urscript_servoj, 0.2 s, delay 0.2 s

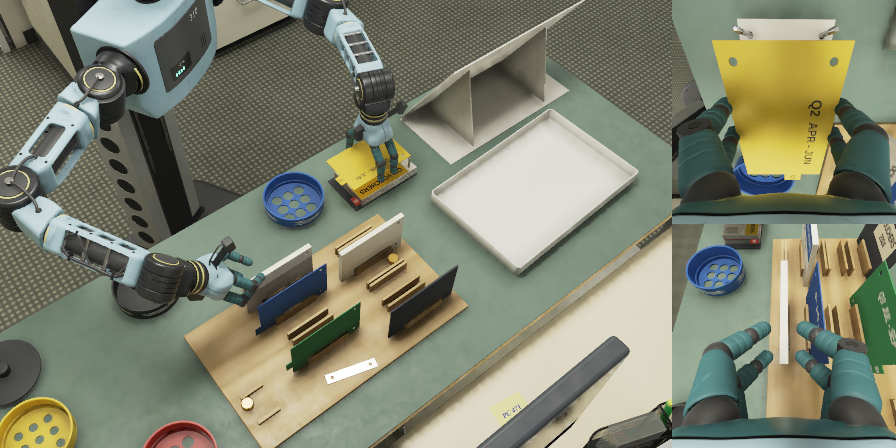R joints 73 92 -78 93 133 -66 18, 469 -400 138, 34 63 -70, 88 -47 0, 26, tips 19 -21 131, 19 21 131, -19 21 131, -19 -21 131. L joints 77 7 -71 62 -110 99 21, 554 25 79, 0 0 -100, 87 -49 0, 100, tips 19 58 131, 19 -59 131, -19 -59 132, -19 58 132. Torso joints 630. Base. Camera 911 -970 1297, -24 53 -81, 91 41 0
servoj([1.2817, 1.6082, -1.3634, 1.6171, 2.3224, -1.1582, 0.3093]) # right
rq_move(196) # right
set_thumb([0.019, -0.021, 0.131]) # right
set_index([0.019, 0.021, 0.131]) # right
set_middle([-0.019, 0.021, 0.131]) # right
set_ring([-0.019, -0.021, 0.131]) # right
servoj([1.3413, 0.1243, -1.2373, 1.0767, -1.9216, 1.7196, 0.3731]) # left
rq_move(26) # left
set_thumb([0.019, 0.058, 0.131]) # left
set_index([0.019, -0.059, 0.131]) # left
set_middle([-0.019, -0.059, 0.132]) # left
set_ring([-0.019, 0.058, 0.132]) # left
set_torso([0.630])
set_base([0.000, 0.000, 0.0000])

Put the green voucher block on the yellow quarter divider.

servoj([1.2412, 1.5987, -1.3970, 1.6082, 2.3429, -1.1041, 0.2532]) # right
rq_move(201) # right
set_thumb([0.019, -0.019, 0.131]) # right
set_index([0.019, 0.018, 0.131]) # right
set_middle([-0.019, 0.018, 0.131]) # right
set_ring([-0.019, -0.019, 0.131]) # right
servoj([1.3398, 0.1455, -1.2356, 1.0410, -1.9192, 1.7016, 0.3193]) # left
rq_move(61) # left
set_thumb([0.019, 0.046, 0.133]) # left
set_index([0.019, -0.039, 0.134]) # left
set_middle([-0.019, -0.040, 0.135]) # left
set_ring([-0.019, 0.038, 0.135]) # left
set_base([0.000, 0.000, -0.0004])
